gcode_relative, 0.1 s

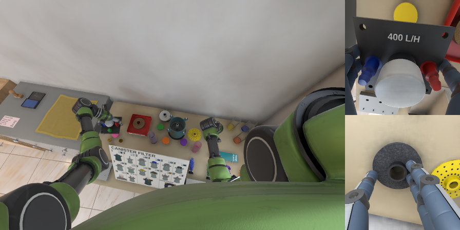R 341 -354 44, 0 0 -100, 0 100 0, 46, tips 0 -50 154, 12 14 156, -12 13 157. L 563 285 111, 0 0 -100, -26 -97 0, 113, tips 0 64 146, 12 -66 147, -12 -66 147. Base. Head -14 63. Camera 95 -15 984, 44 -11 -89, -25 -97 0

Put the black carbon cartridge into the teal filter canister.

T1 G91 G1 X0.0 Y0.0 Z0.0 A0.0 B0.0 C0.0 S38.6
T1 M100 (thumb) 0.0 3.0 0.5
T2 G91 G1 X0.0 Y0.0 Z0.0 A0.0 B0.0 C0.0 S98.1
